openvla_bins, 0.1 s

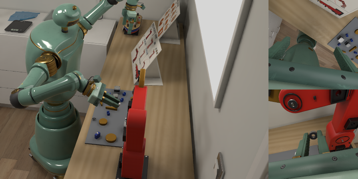R -79 61 1328, 86 47 22, -10 57 -81, 20. L -46 -385 1859, -21 79 58, 28 62 -74, 110. Base. Camera 1128, 6 -81 -59

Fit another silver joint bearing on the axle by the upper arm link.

129 133 110 126 135 119 1 128 128 128 128 128 128 255 128 128 128
